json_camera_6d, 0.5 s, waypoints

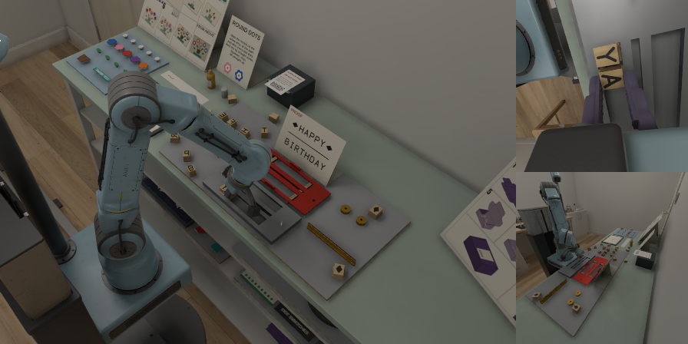R -77 56 1351, -33 43 84, 73 -44 52, 23. Camera 1087, 0 -67 -74
{"arm": {"position": [-0.077, 0.056, 1.351], "rotation": [-0.595, -0.786, 0.170, 0.731, -0.441, 0.521], "gripper": 0.023}}

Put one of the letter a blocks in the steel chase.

{"arm": {"position": [-0.081, 0.060, 1.358], "rotation": [-0.623, -0.766, 0.158, 0.734, -0.503, 0.456], "gripper": 0.013}}
